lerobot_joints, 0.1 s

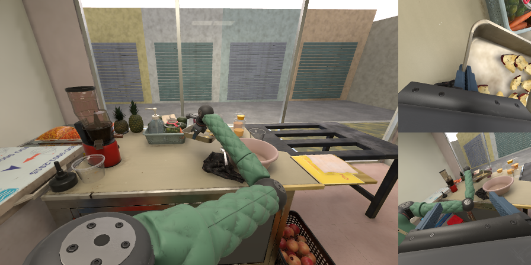R joints 53 37 -28 112 -58 61 -23, 701 -74 1217, -9 99 -7, 97 7 -21, 110. L joints 69 0 65 94 107 86 -149, 664 829 979, -3 49 -87, 90 40 19, 3. Torso joints 597. Camera 122 75 1393, 56 73 -38, 79 -61 -1
{"right_j1.pos": 53.3, "right_j2.pos": 36.6, "right_j3.pos": -27.8, "right_j4.pos": 112.0, "right_j5.pos": -57.7, "right_j6.pos": 61.3, "right_j7.pos": -23.3, "right_grip.pos": 100, "left_j1.pos": 69.1, "left_j2.pos": -0.1, "left_j3.pos": 64.6, "left_j4.pos": 94.3, "left_j5.pos": 107.1, "left_j6.pos": 86.3, "left_j7.pos": -148.6, "left_grip.pos": 3, "t1.pos": 596.6}

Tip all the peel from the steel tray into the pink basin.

{"right_j1.pos": 53.3, "right_j2.pos": 36.6, "right_j3.pos": -27.8, "right_j4.pos": 112.0, "right_j5.pos": -57.7, "right_j6.pos": 61.3, "right_j7.pos": -23.3, "right_grip.pos": 100, "left_j1.pos": 67.7, "left_j2.pos": -4.7, "left_j3.pos": 62.5, "left_j4.pos": 102.3, "left_j5.pos": 106.3, "left_j6.pos": 87.5, "left_j7.pos": -154.5, "left_grip.pos": 0, "t1.pos": 596.7}
